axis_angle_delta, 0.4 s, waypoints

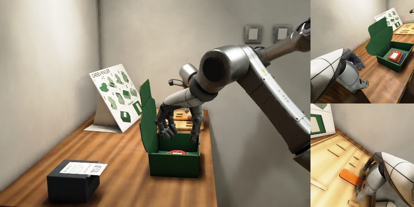R 591 -540 52, 0 -1 -100, -2 -100 1, 29, tips 14 19 122, 16 81 124, 6 47 80, -11 44 71. L 574 302 203, -3 -27 -96, -91 41 -9, 40, tips 14 -22 134, 25 -79 135, 7 -79 135, -11 -79 131. Base. Camera 538 1118 463, 12 -97 -22, -99 -13 -1

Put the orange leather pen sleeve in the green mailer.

right position: 0.0 0.1 -3.9; rotation: -0.84 -0.54 0.06 0.4; gripper: 2.6; thumb: 0.0 0.3 0.1; index: 0.0 -0.1 0.0; middle: 0.0 0.1 0.0; ring: -0.1 0.0 0.0
left position: 0.0 0.0 0.0; gripper: 4.1; thumb: 0.0 0.1 0.0; index: 0.0 0.0 0.0; ring: 0.0 0.1 0.0
base: 0.0 0.0 0.0
